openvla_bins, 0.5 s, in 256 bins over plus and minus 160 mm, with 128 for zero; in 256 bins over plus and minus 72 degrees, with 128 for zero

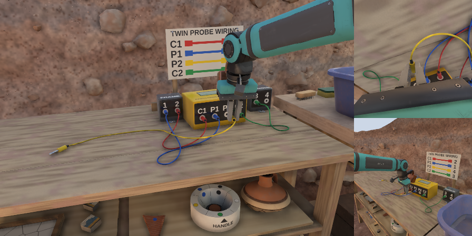R 183 -5 765, 2 85 52, -100 5 -5, 13. Camera 355, -5 -94 -35

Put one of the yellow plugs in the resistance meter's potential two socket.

139 131 178 128 115 122 0
